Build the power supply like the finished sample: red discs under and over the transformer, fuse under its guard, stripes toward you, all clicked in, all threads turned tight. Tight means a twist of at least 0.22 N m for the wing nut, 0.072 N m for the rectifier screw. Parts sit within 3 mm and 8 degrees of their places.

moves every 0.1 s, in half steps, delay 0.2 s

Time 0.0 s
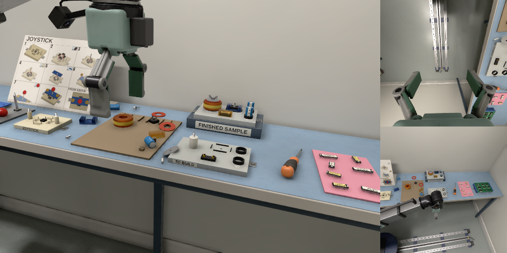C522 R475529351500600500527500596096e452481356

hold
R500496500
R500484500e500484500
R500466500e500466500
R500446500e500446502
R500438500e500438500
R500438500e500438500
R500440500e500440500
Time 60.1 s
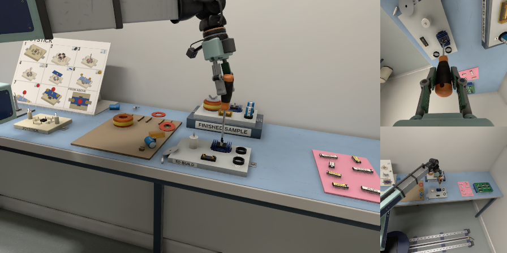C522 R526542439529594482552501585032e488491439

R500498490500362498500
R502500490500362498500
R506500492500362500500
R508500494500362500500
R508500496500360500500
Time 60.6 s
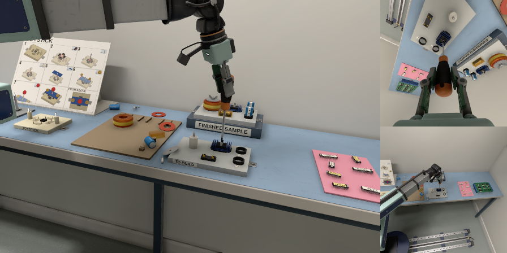C522 R526541437531594516453500588032e485491420

R508500496500356500500
R510500498500352498500
R510498500500348498500
R510498502500348500500
R508498504500348500500
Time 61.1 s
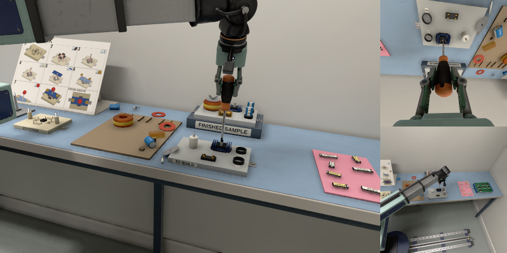C522 R528542436502594535400500504032e503491410

R508502506500366500500
R504508504500412500500
R500512502500478500500
R496510498500554500500
R494506494500608500500
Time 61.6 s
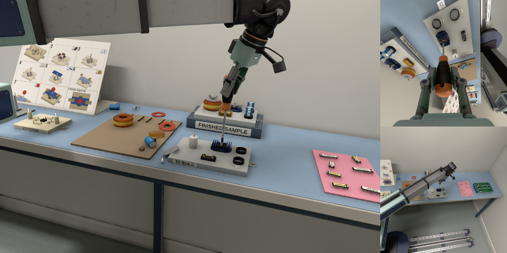C522 R530542437472594520444501417032e522491419

R492506494500640500500
R490506496500650500500
R490506500500654500500
R490506502500652500500
R492506504500648502500
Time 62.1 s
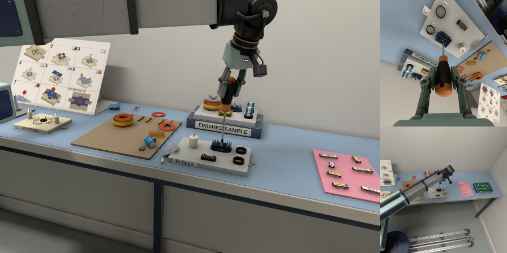C522 R528543437491594533404501471032e510492411

R494506504500642502500
R496506506500638502500
R496506506502636500500
R498506508502634500500
R500506508502634500500
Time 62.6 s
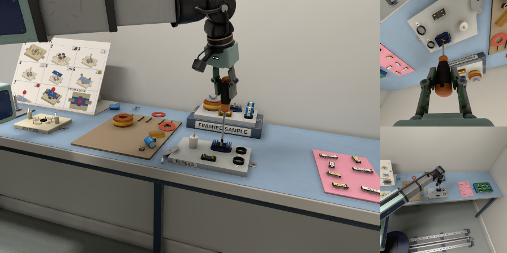C522 R527543437525594524428501570032e489492416

R502506508500636502500
R504506508500640500500
R504506508500644500500
R506506508500648500500
R508504506500650500500
